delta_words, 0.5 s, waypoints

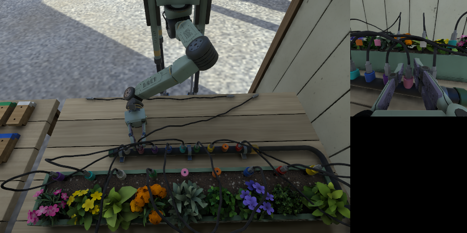R -155 629 296, 21 0 -98, -98 0 -21, 24. Base. Camera 716, -2 83 55, 100 2 0

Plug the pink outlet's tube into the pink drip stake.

R left 2 up 6 away 16 tipaway 1 cw 4 tipleft 2 close 1 B500500500
